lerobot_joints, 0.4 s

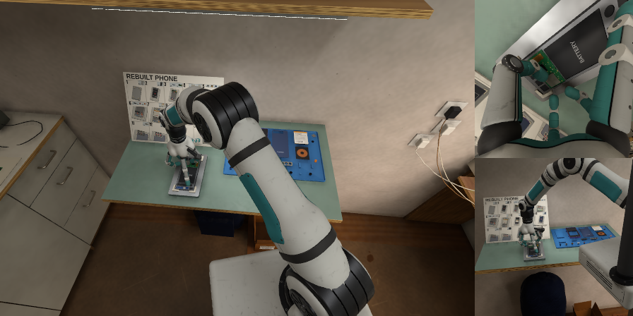R joints -27 53 79 0 47 -49, 626 290 28, 0 1 -100, 24 97 1, 40, tips 0 -28 133, 111 -36 131, 16 22 133, -16 23 133, -112 -37 130. Torso joints 818. Base. Camera 17 176 817, 60 -11 -80, -17 -99 0
{"j1.pos": -26.9, "j2.pos": 53.4, "j3.pos": 79.0, "j4.pos": 0.3, "j5.pos": 47.2, "j6.pos": -49.2, "grip.pos": 25, "thumb_x.pos": 0.0, "thumb_y.pos": -27.9, "thumb_z.pos": 132.9, "index_x.pos": 110.6, "index_y.pos": -36.0, "index_z.pos": 131.3, "middle_x.pos": 16.3, "middle_y.pos": 22.1, "middle_z.pos": 132.7, "ring_x.pos": -16.4, "ring_y.pos": 22.8, "ring_z.pos": 133.1, "little_x.pos": -112.4, "little_y.pos": -36.6, "little_z.pos": 129.6, "t1.pos": 818.3, "forward.pos": 0.0, "left.pos": 0.0, "turn_left.pos": 0.0}

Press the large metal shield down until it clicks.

{"j1.pos": -27.7, "j2.pos": 55.0, "j3.pos": 76.7, "j4.pos": 2.5, "j5.pos": 46.9, "j6.pos": -49.9, "grip.pos": 25, "thumb_x.pos": 0.0, "thumb_y.pos": -27.4, "thumb_z.pos": 132.9, "index_x.pos": 113.1, "index_y.pos": -36.8, "index_z.pos": 128.6, "middle_x.pos": 16.8, "middle_y.pos": 22.0, "middle_z.pos": 132.6, "ring_x.pos": -16.0, "ring_y.pos": 22.5, "ring_z.pos": 132.5, "little_x.pos": -111.9, "little_y.pos": -36.3, "little_z.pos": 130.1, "t1.pos": 818.4, "forward.pos": 0.2, "left.pos": -0.1, "turn_left.pos": 0.0}
